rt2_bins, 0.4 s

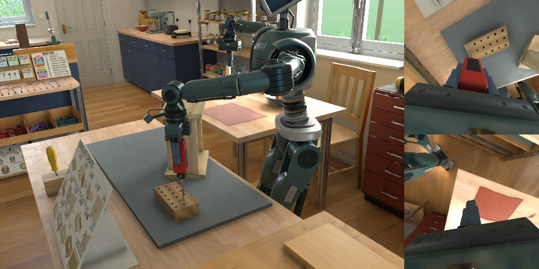R 222 -436 350, 0 0 -100, 88 -47 -1, 0. L 441 464 242, 1 0 -100, -15 -99 0, 42. Base. Camera 328 1536 737, 3 -93 -37, -100 -1 -5

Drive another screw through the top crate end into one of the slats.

0 128 128 128 128 128 128 255 128 128 122 128 128 128 181 128 128 128
